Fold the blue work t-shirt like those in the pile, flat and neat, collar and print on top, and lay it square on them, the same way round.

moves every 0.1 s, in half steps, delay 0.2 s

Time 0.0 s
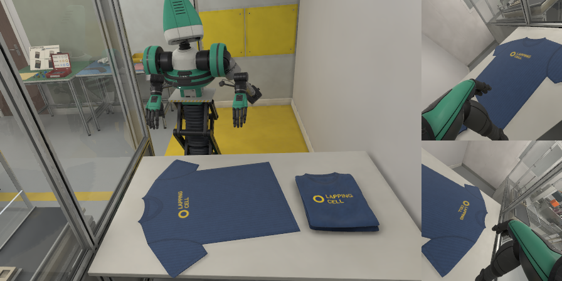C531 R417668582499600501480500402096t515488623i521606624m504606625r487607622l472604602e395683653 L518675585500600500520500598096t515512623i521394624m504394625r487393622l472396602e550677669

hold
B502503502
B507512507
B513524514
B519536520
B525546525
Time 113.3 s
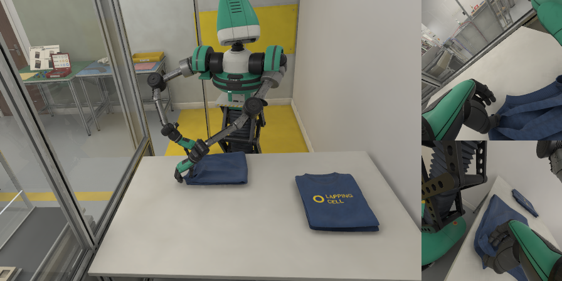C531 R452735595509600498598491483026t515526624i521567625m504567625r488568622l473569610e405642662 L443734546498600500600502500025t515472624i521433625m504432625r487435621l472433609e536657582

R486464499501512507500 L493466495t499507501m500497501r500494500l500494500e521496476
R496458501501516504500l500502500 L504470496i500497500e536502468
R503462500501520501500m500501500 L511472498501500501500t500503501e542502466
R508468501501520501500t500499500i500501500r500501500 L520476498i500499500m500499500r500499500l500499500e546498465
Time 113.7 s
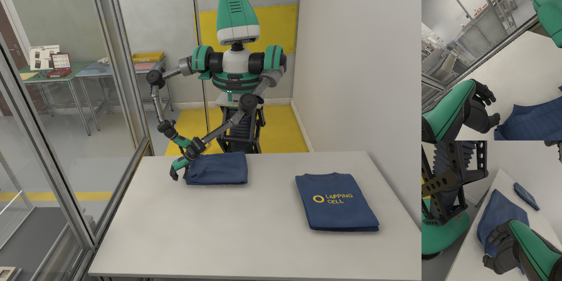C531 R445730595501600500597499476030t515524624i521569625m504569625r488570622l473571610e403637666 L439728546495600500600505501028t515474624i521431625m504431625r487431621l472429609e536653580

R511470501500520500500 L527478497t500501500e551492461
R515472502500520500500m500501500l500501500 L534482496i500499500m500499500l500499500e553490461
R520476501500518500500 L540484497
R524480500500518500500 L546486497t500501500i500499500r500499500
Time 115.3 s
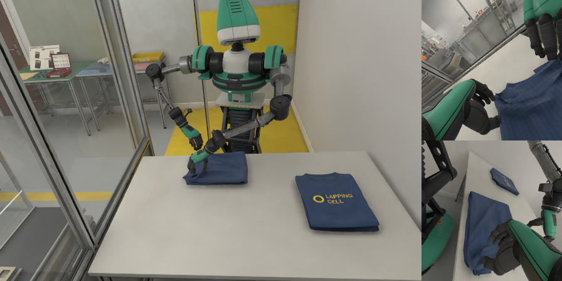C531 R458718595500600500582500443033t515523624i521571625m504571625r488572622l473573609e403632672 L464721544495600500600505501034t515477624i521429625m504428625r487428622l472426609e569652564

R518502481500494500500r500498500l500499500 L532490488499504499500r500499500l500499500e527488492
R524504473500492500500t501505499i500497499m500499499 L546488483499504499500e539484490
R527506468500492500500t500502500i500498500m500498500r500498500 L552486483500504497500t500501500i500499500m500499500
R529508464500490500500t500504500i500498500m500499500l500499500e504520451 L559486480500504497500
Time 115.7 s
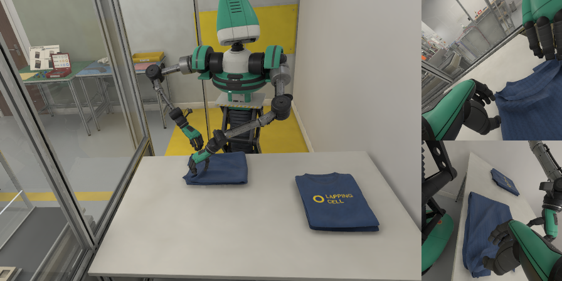C531 R460719593500600500584500445033t515523624i521570625m504571625r488571622l472573610e403634668 L468720543496600500600504499035t515478624i521429625m504428626r487428622l472426609e574651562

R533508462500490500500t501509498i500495499m500497499r500498500l500498500 L562486480500506497500t500501500i500499500m500499500r500499500l500499500
R535508458500490500500t500501500i500499500m500499500 L568488480502506496500
R537510457500492500500t500506499i500497500m500498500l500498500 L572490482500506494500t500501500i500499500m500499500r500499500
R538512453500494500500t499496501i500501501m500500501r500499500 L575494482500506494500
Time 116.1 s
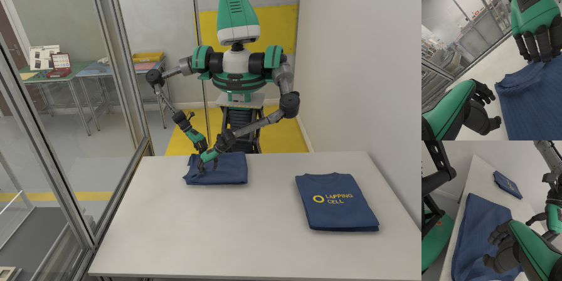C531 R467721585500600500587500451022t516530623i521566625m504568624r488568622l472571610e404639658 L480717539497600500600503495036t515479624i521428625m504427626r487427622l472425609e584649562

R540514451497494500500t500501500i500499500r500499500l500498500 L576496483500508497500t501502500i500499500m500499500r500499500l500499500
R538514453497494500500t501506499i500496499m500498500 L576498486501508499500e555488508
R532516455500494500500t500499501i500499500m500499500r500498500l500498500 L576500486501506499500i500499500m500499500r500499500l500498500
R521520460500496500500t500502500i500498500m500498500 L573500489501506499500t500501500
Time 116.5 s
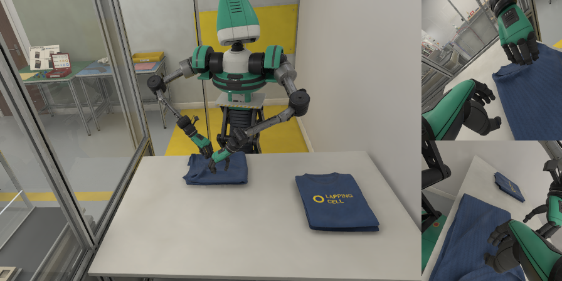C531 R475724575500600500589500455022t515530624i521566625m504568625r488567622l472569610e408645646 L496716535499600500600500491039t515480624i521426625m504426626r487426622l472424609e596647563

R514522464499496501500t499496501i500501501m500498500 L570504492500506500500i500499500m500499500r500499500
R507528472497496500500 L564504494500506500500
R503532476499494499500m500501500l500499500 L560504495500506497500t500501500i500499500r500499500
R500534482m500499500 L553502496
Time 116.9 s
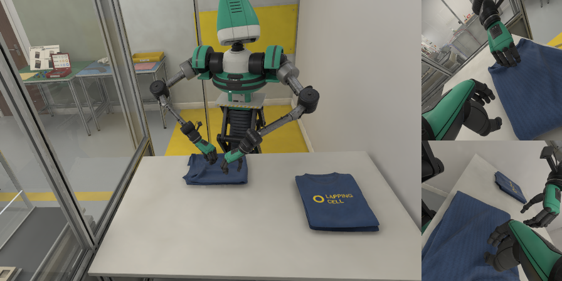C531 R479728567500600500591500458019t515531624i521564625m504565625r488565622l472568610e413649639 L510716533499600500599501486041t515481624i521425625m504425626r487425622l472423609e606646566

R497530484500496500500m500499500 L544504498501504499500
R486518493 L526504499
R473508500e494494505
R463502503 L500500500500500500500
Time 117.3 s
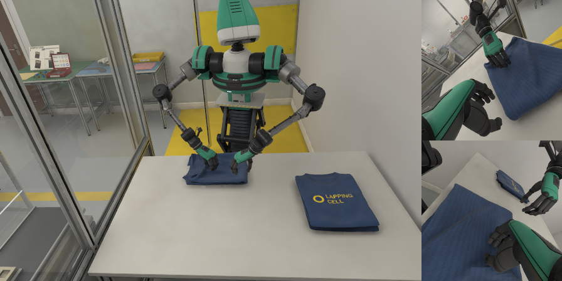C531 R479735564500600500592500461020t515529624i521565626m504564625r488565622l472567610e416652636 L520717532500600500599500483042t515482624i521425625m504425626r487424622l472423609e611645568

R457500503
R453500504
R449500505
R447502504500502500500
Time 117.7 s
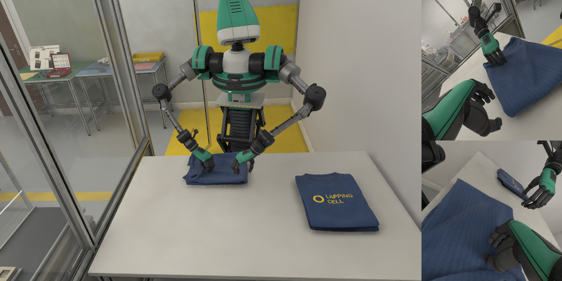C531 R472735564500600500592500461020t515529624i521565626m504564625r488565622l472567610e414651638 L521717532500600500599500483042t515482624i521425625m504425626r487424622l472423609e612645568

R443502502
R438500502500504500500
R436500503
R435500505500504500500
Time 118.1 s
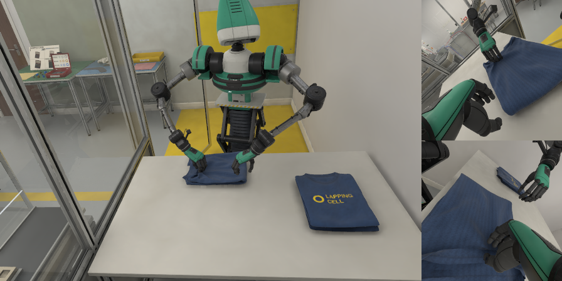C531 R460735565500600500592500460020t515529624i521565626m504564625r488565622l472567610e412650643 L521717532500600500599500483042t515482624i521425625m504425626r487424622l472423609e612645568

R437498508499504501500e489488518
R440492511499508501500e485482522
R448484514500514500500t500499500i500501500m500501500l500501500
R468474515501520499500
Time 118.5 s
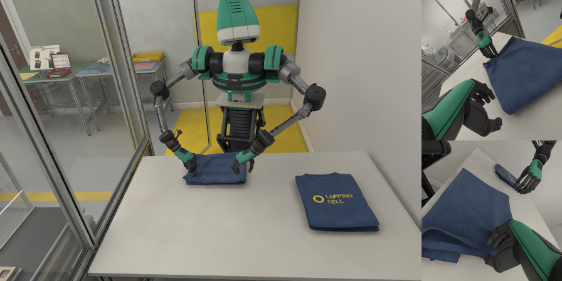C531 R447735566500600500591500458020t515529624i521565626m504564625r488566622l472567610e410648647 L521717532500600500599500483042t515482624i521425625m504425626r487424622l472423609e611645568

R488466519500524500500t500498500i500501500m500502500r500501500l500502500
R500462521500528500500
R506464524500528500500i500502500m500502500r500502500l500502500
R508472525500528500500
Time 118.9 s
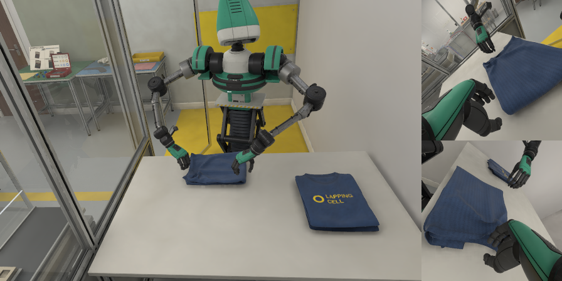C531 R441730570500600500583500445023t515528624i521566626m504566625r488566622l472568610e406643655 L521717532500600500599500483042t515482624i521425625m504425626r487424622l472423609e612645568

R508478525501526499500t500499500r500502500
R511482522501526499500m500501500
R514482519501526501500t500498500i500501500m500501500l500501500
R520484517501526501500
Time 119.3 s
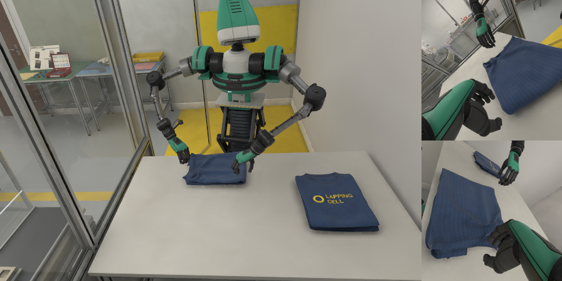C531 R442724575500600500571500430025t515527624i521567626m504567625r488568622l472570610e403638662 L521717532500600500599500483042t515482624i521425625m504425626r487424622l472423609e612645568

R523484517500524500500i500501500m500501500r500501500l500502500
R527486516500524500500
R527490516501522499500t501499500i500501500m500501500r500501500
R528492513501522499500m500501500
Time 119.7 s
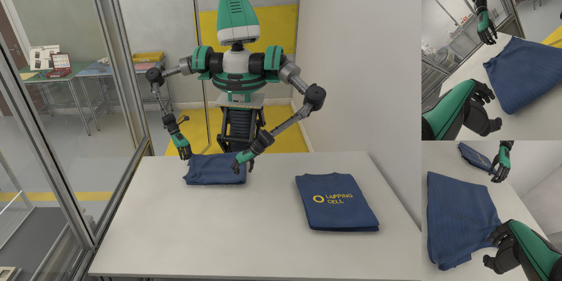C531 R446721578500600500557500418028t514525624i521568626m504568625r488569622l472571610e403635667 L521717532500600500599500483042t515482624i521425625m504425626r487424622l472423609e612645568

R528492513500520500500t500499500i500501500m500501500r500501500l500501500
R528494513500520500500t500499500
R526496512500518500500t500499500i500501500m500501500
R525498510500516500500
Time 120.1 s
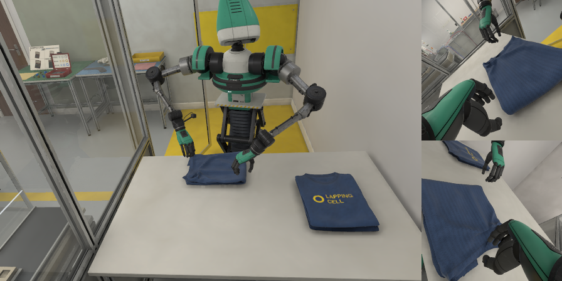C531 R451719580500600500546500411030t515524624i521569626m504569625r488570622l472572610e403635668 L521717532500600500599500483042t515482624i521425625m504425626r487424622l472423609e612645568

R522498507500512500500
R514498504500508500500
hold
hold
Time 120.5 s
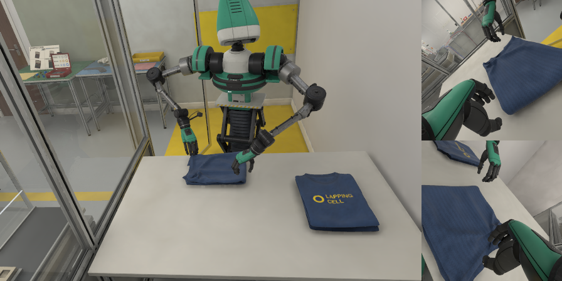C531 R457718582500600500535500406031t515524624i521570626m504570625r488570622l472572610e403637669 L521717532500600500599500483042t515482624i521425625m504425626r487424622l472423609e612645568

hold
R508500488500492500500m500499500
R518500476500486500500i500498500m500499500r500499500l501499500
R528502462500480500500t500505499i500496499
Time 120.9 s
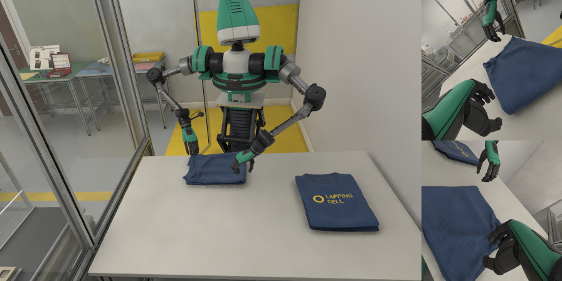C531 R457718582500600500535500406031t515524624i521570626m504570625r488570622l472572610e403637668 L521717532500600500599500483042t515482624i521425625m504425626r487424622l472423609e612645568

R528506456500476500500t500502500i500498500m500498500r500498500l500498500
R530508449500474500500t500503500i500498500m500499500e509514438
R530510449500472500500t500499501m500498500r500498500l500498500
R530512447500470500500t500502500i500497500
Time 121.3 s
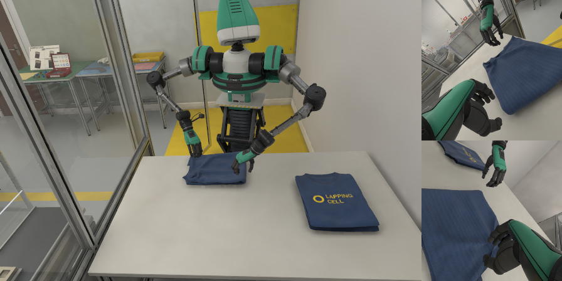C531 R462719576500600500546500411027t515526624i521567625m504569625r488569622l473571610e404641661 L521717532500600500599500483042t515482624i521425625m504425626r487424622l472423609e612645568

R527518446499470499500t501508498i500495498m500497499r500498500l500498500
R525522443499470499500t500502500i500499500m500499500
R522526446497472500500t500505499i500498499m500499499r500498500l500498500
R517534450499474501500t499498501i500502501m500500501
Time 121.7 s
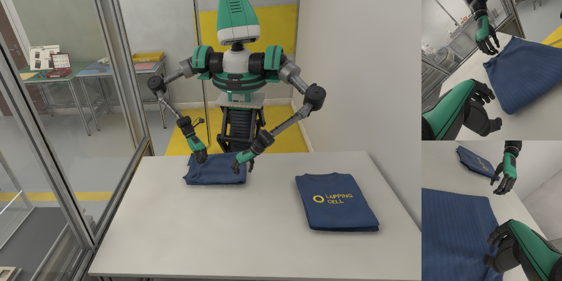C531 R468722565500600501563500423021t515529624i521564625m504567625r488567622l472569610e408643647 L521717532500600500599500483042t515482624i521425625m504425626r487424622l472423609e611645568

R514542456499476501500t500505499i500498500m500498500
R511542461500478500500t500498500i500501500m500501500
R506536468499482499500t500498501m500499500
R490522482497490500500i500501500
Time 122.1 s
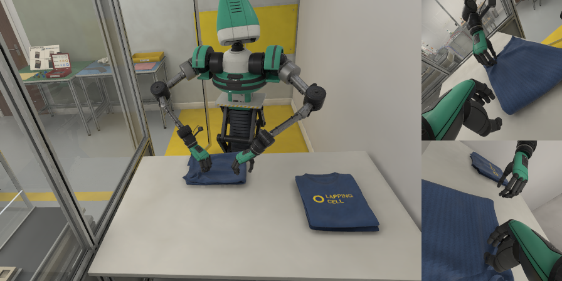C531 R472731553500600500578500438017t515533623i521563625m504565625r488565622l472567610e416650633 L521717532500600500599500483042t515482624i521425625m504425626r487424622l472423609e611645568

R473510494499496501500
R459502502m500499500
R456500502
R452502503
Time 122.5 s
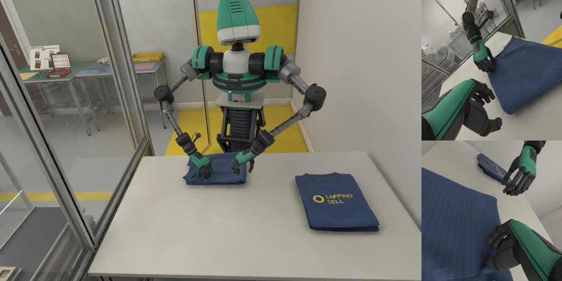C531 R469735550500600500582500443020t515529625i521564625m504565625r488565622l472567610e418652632 L521717532500600500599500483042t515482624i521425625m504425626r487424622l472423609e611645568

R449502503e489494512
R445502504500502500500e488492513
R440502502500504500500e491494514
R439502503500504500500 L500498500
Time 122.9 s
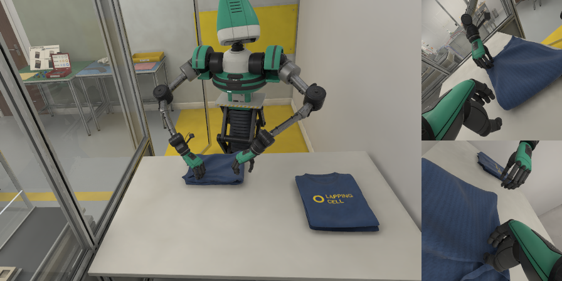C531 R459735551500600500582500443019t515530625i521564625m504564625r488565622l472567610e416651635 L521717532500600500599500483042t515482624i521425625m504425626r487424622l472423609e612645568

R435502505500506500500t499498499
R434500510500508500500
R437492513500510500500t499497500i500501500m500501500
R458482519500516500500
